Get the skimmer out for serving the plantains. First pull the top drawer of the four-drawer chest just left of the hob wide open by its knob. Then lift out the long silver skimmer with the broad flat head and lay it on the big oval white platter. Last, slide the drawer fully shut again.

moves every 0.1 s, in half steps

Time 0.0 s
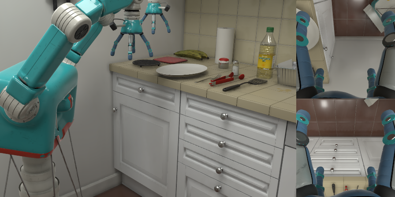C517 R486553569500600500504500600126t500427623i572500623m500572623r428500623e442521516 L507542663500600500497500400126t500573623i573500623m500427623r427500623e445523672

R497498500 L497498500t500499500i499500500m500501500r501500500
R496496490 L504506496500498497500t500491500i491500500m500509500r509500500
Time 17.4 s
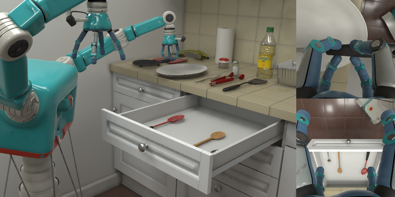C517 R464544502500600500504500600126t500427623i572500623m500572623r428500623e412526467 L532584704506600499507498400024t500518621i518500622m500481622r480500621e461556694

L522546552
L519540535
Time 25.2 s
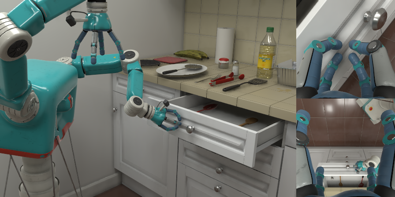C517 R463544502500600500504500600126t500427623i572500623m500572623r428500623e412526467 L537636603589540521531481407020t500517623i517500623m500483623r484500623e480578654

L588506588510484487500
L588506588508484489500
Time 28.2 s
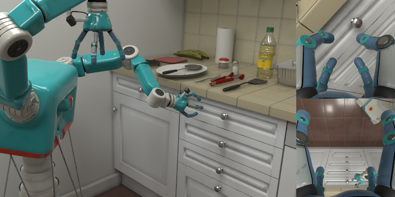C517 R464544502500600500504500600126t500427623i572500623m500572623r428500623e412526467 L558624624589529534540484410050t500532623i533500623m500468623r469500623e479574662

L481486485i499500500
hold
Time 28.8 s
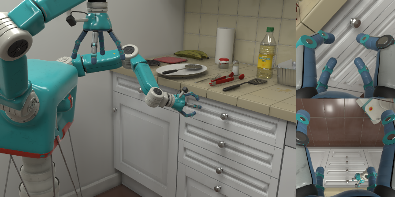C517 R464544502500600500504500600126t500427623i572500623m500572623r428500623e412526467 L556623623589529535540484410050t500532623i532500623m500468623r469500623e479573661

hold
hold
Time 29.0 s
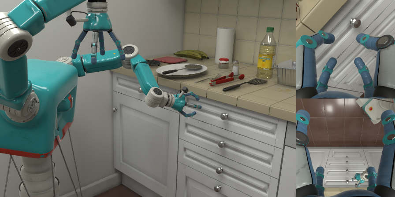C517 R464544502500600500504500600126t500427623i572500623m500572623r428500623e412526467 L556623623589529535540484410050t500532623i532500623m500468623r469500623e479573661

hold
hold
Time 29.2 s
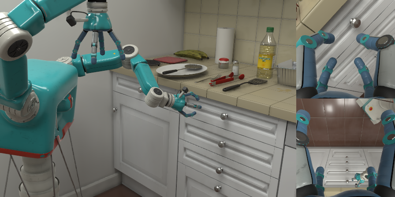C517 R464544502500600500504500600126t500427623i572500623m500572623r428500623e412526467 L556623623589529535540484410050t500532623i532500623m500468623r469500623e479573661

hold
hold
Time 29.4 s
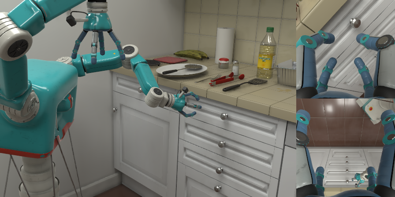C517 R464544502500600500504500600126t500427623i572500623m500572623r428500623e412526467 L556623623589529535540484410050t500532623i532500623m500468623r469500623e479573661

hold
hold
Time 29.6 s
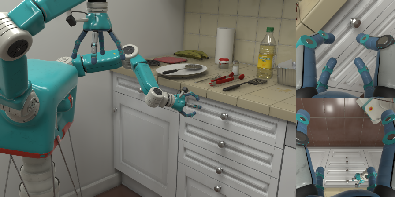C517 R464544502500600500504500600126t500427623i572500623m500572623r428500623e412526467 L556623623589529535540484410050t500532623i532500623m500468623r469500623e479573661

hold
hold
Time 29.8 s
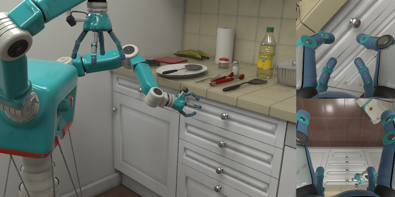C517 R464544502500600500504500600126t500427623i572500623m500572623r428500623e412526467 L556623623589529535540484410050t500532623i532500623m500468623r469500623e479573661

done
